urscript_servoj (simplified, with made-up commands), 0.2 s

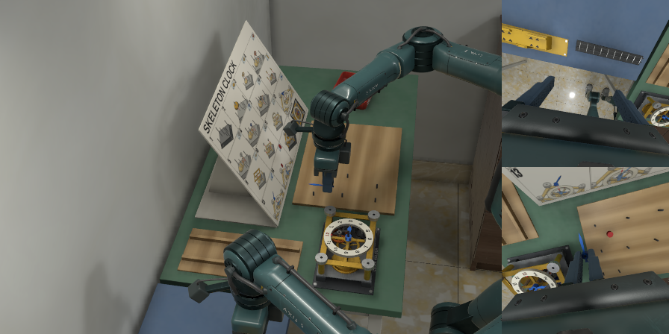R joints 81 39 -83 99 -97 92 -121, 469 -161 80, 0 0 -100, 1 -100 0, 12. L joints 97 51 -88 85 94 -98 34, 515 307 173, 0 0 -100, 0 -100 0, 110. Torso joints 339. Base. Camera 323 913 1139, 21 -70 -68, -97 -22 -7
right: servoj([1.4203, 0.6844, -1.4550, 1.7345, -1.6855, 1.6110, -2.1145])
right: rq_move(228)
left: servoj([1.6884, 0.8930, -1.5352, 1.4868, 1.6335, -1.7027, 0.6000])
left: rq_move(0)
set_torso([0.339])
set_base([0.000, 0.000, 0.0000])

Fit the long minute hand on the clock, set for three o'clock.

right: servoj([1.4641, 0.5986, -1.4440, 1.7798, -1.6432, 1.6570, -1.9845])
right: rq_move(255)
